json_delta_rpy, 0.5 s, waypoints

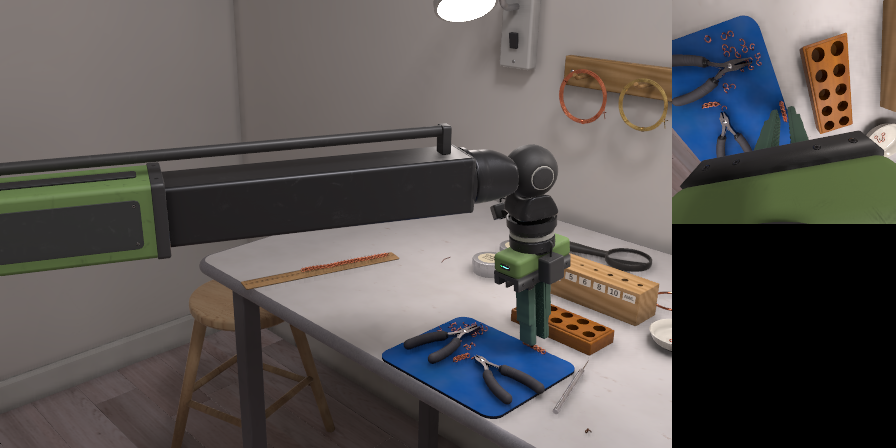R 888 -384 34, 10 -4 -99, 99 -8 10, 16. Camera -17 -1006 616, 60 72 -36, 76 -65 -2

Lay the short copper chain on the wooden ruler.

{"arm": {"position": {"x": -0.1, "y": -0.2, "z": -15.1}}}
